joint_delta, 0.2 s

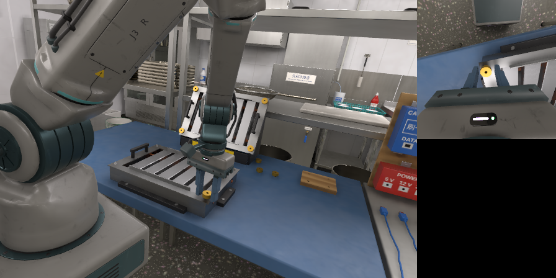R joints 71 36 61 138 -58 38 -146, 376 -110 886, 1 0 -100, -3 100 0, 36. Torso joints 528. Base. Camera -78 -400 1221, 79 53 -32, 58 -81 11

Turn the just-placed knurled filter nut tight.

R500500500500500499499464 B500500500
